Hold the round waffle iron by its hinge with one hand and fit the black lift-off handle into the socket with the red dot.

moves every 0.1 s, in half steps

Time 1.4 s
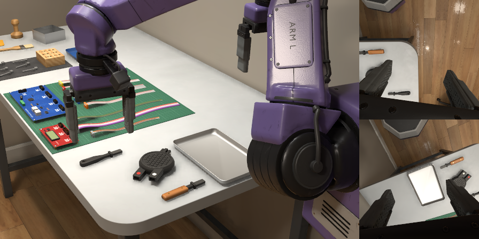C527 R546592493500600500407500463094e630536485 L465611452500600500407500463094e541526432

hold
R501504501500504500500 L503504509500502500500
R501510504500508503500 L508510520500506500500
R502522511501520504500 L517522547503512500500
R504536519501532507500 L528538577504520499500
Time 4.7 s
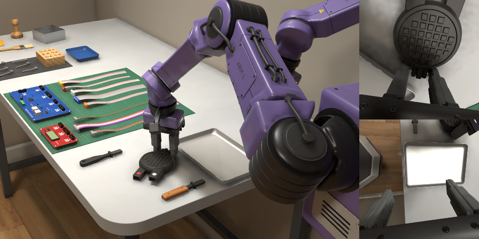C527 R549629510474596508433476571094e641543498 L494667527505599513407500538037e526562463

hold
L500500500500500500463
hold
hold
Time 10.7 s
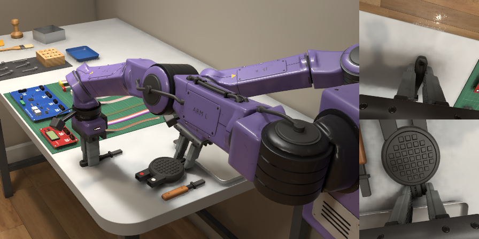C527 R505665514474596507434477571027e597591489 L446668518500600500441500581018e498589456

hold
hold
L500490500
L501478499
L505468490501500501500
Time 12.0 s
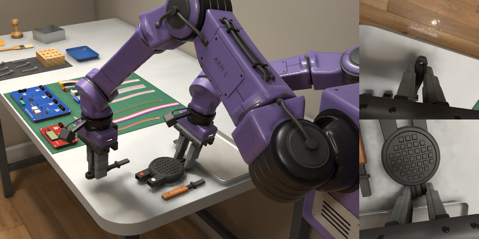C527 R505665514474596507434477571027e598592489 L455660491494600504435493575018e508552450

L533506406501492504500
L528510427501494504500
L519512450500496503500
L511516474
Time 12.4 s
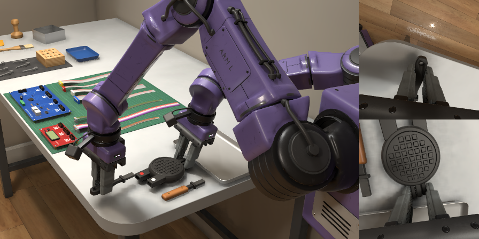C527 R505665514474596507434477571027e598592489 L459661480491599505432490573018e510545445

L505518490
L504516502
L505512506
L507506507
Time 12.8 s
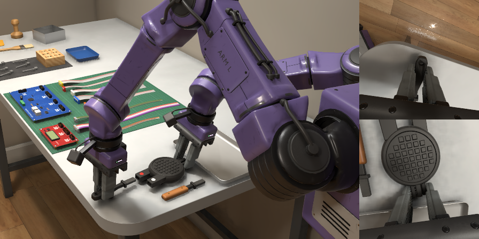C527 R505665514474596507434477571027e598592489 L460664479491600504432491573018e510545446

L505502506
L504500504
hold
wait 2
L501498501501498499500
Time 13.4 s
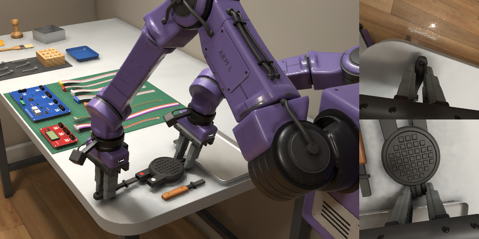C527 R505665514474596507434477571027e598592489 L461664479491600504432491573018e510546446

L503498503
L504498504
L504500504
L505500506
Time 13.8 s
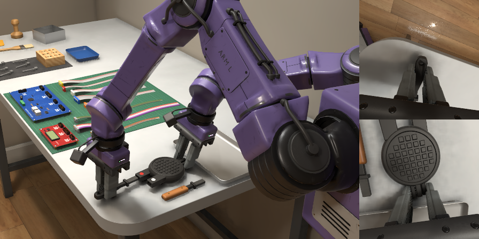C527 R505665514474596507434477571027e598592489 L461664480492600505431491572018e510546446

L507500507
L507500507
L507500507
hold
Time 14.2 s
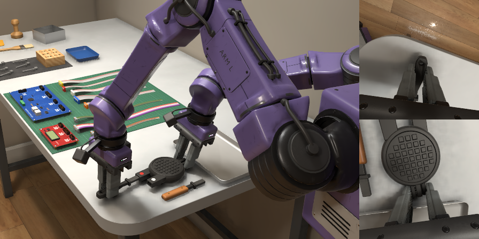C527 R505665514474596507434477571027e598592489 L462664481492600505431491572018e511546447

L503500503
hold
hold
L504500504
L508500509
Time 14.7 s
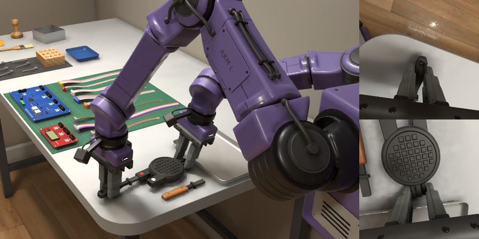C527 R505665514474596507434477571027e598592489 L463664481492600505431491572018e511546447

L514500515
L516500518
L519500520
L519500520
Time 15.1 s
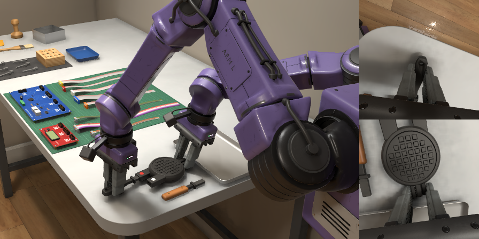C527 R505665514475596507434477572027e598592489 L465665484491600504431491572018e513546448

L519500518e518502513
L519500518e515502510
L514500515e511502509
L510500510e504502504
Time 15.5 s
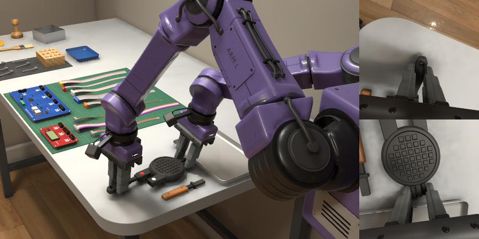C527 R505665515475596508434477572027e598592489 L467665486491600504431491572018e516546450

Le501500501
hold
L504498504
L500498500
L499498499
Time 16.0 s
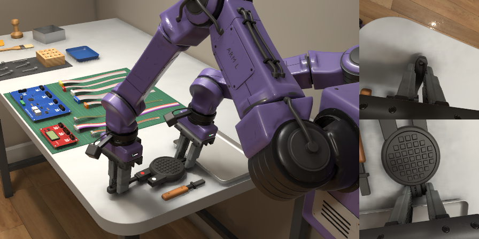C527 R505665515475596508434477572027e598592489 L467665486491600504431491572018e516546450

L497500497
L497500497
hold
hold
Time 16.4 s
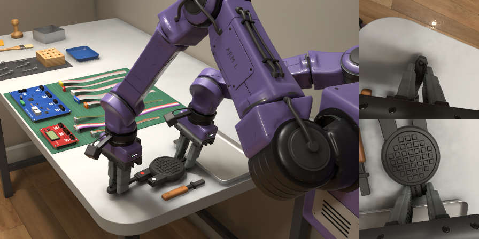C527 R505665515474596508434477571027e598592489 L467665486492600505431491572018e515546450

R500500500500500500500
hold
hold
hold
R500500500500500500500
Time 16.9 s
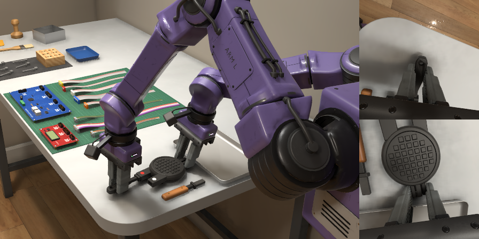C527 R505665514475597507434478571027e598592489 L467665486492600505431491572018e515546450

hold
hold
hold
hold
R500500500501500501510 L497500497499498501513
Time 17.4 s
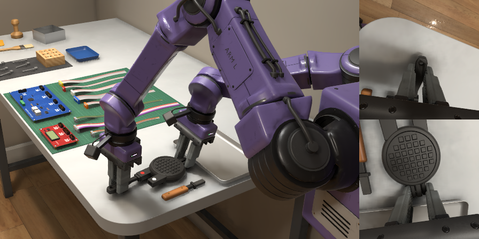C527 R505665514476597506434479572026e597592488 L467665486492600505431491572018e515546449

hold
hold
L500500500
R500496500501500501500 L500494500
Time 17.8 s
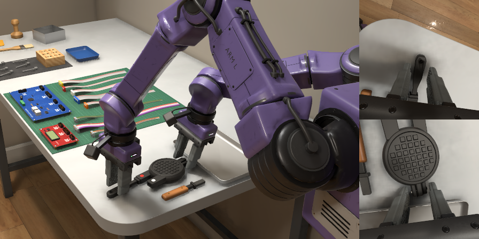C527 R505665514475597507434478571036e598592489 L467665485492600505431491572031e515546450

R500488497503500503500 L501486499
R506470495 L500468497
R517444495 L496446496
R535424503500500503500 L482430489
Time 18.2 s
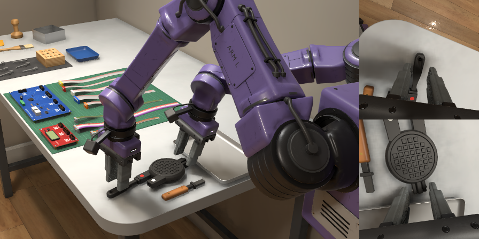C527 R506662514474596508434476571036e600587492 L467662485491600505431491572031e516544448

R553416513 L462424480
R559422519500500500540 L454432477500500500540
R553440519500500500540 L455448479500500500540
R536460513499500499540 L469468485499500499540
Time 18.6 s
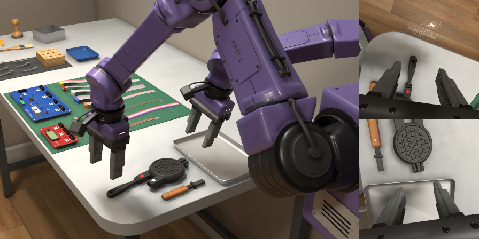C527 R515648516473596509434475571066e610576500 L460649482491600505431491572071e516538443

R520480506499498499528 L482482492500500500523
hold
L499498499500500500500
hold
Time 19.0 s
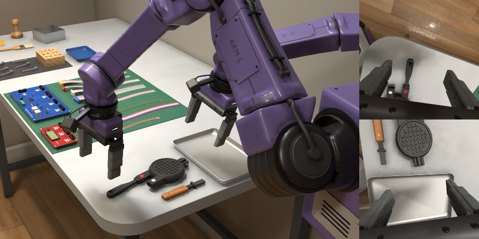C527 R517645517473596508434476571094e613574501 L458646481491600505431491572094e515538441

L500500500
hold
hold
hold
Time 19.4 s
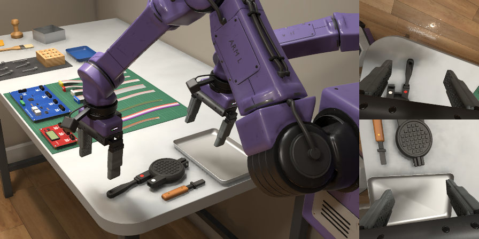C527 R517645517474596508434476571094e613574501 L458646481492600505431491572094e515538441

hold
hold
hold
hold
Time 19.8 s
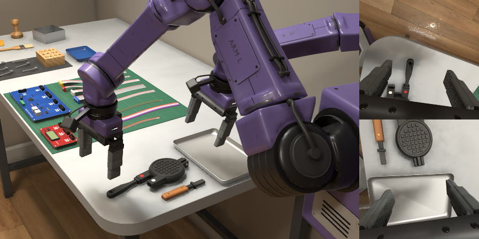C527 R517645517474596508434476571094e613574501 L458646481492600505431491572094e515538441

done
